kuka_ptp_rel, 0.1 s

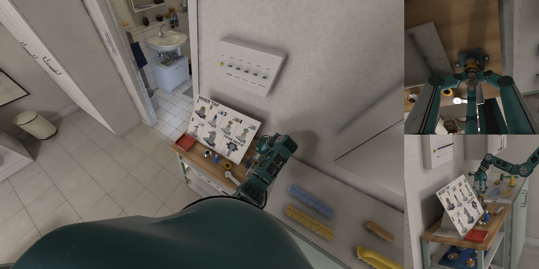R joints 20 30 79 32 -83 130, 571 -120 1001, 0 0 -100, -83 -55 0, 18, tips 0 -17 151, 15 9 151, -14 8 151. Torso joints 825. Base. Camera 99 29 1712, 55 23 -80, 39 -92 0

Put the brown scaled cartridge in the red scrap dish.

PTP_REL {A1 0.00, A2 0.57, A3 1.90, A4 -0.09, A5 -2.11, A6 1.29}
GRIP(26.9)
